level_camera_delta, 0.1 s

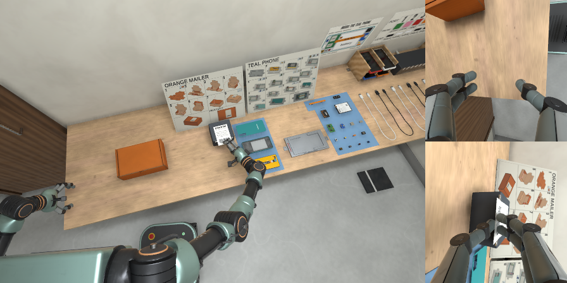R 46 1014 424, -56 34 76, -20 -94 28, 0, tips 0 -8 147, 12 8 148, -12 8 147. L -679 951 143, 7 95 30, 8 29 -95, 66, tips 0 42 145, 12 -41 147, -12 -41 147. Base. Camera 1094, -3 92 39, 100 3 0

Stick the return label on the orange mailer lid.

R499500501t500514492i500487494m500492495 L500500500500500500501t500500500i500500500m500500500 B500500500
